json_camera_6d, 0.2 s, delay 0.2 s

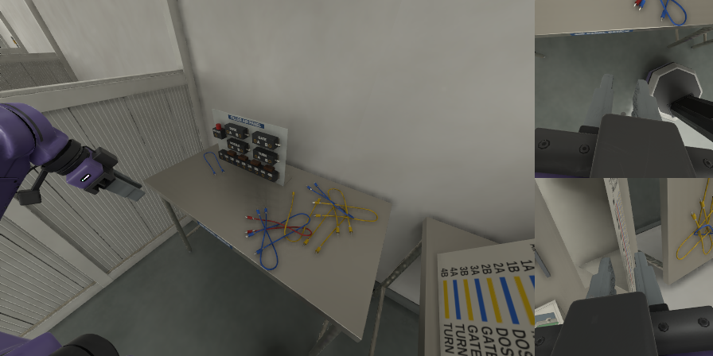R 707 252 354, -41 50 76, -70 -71 9, 25. L -328 32 444, 36 51 78, 64 47 -60, 25. Base. Head 15 38. Camera 702, 0 -79 -62
{"right": {"position": [0.707, 0.252, 0.354], "rotation": [-0.580, 0.501, -0.642, -0.704, -0.706, 0.085], "gripper": 0.025}, "left": {"position": [-0.328, 0.032, 0.444], "rotation": [0.675, -0.720, 0.161, 0.645, 0.469, -0.604], "gripper": 0.025}, "base": [0.000, 0.000, 0.000], "head": [0.264, 0.664]}

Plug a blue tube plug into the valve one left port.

{"right": {"position": [0.702, 0.233, 0.350], "rotation": [-0.642, 0.459, -0.614, -0.665, -0.731, 0.150], "gripper": 0.025}, "left": {"position": [-0.328, 0.032, 0.444], "rotation": [0.675, -0.720, 0.161, 0.645, 0.469, -0.604], "gripper": 0.025}, "base": [0.000, 0.000, 0.000], "head": [0.264, 0.664]}
